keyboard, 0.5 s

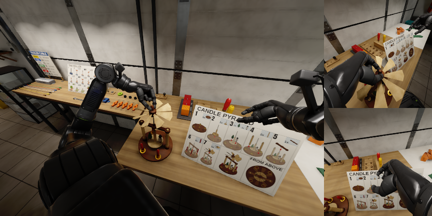R 290 271 280, -46 77 45, 70 0 71, 21, tips 15 21 124, 15 72 126, 6 44 75, -10 40 66, -21 39 59. L -46 302 375, 41 80 -45, -75 1 -66, 3, tips 16 -33 124, 16 -55 126, 7 -45 63, -10 -43 56, -22 -42 50. Base. Head 44 39. Camera 605, 0 64 77, 100 1 0

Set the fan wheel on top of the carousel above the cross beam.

L> f8 e1 x3
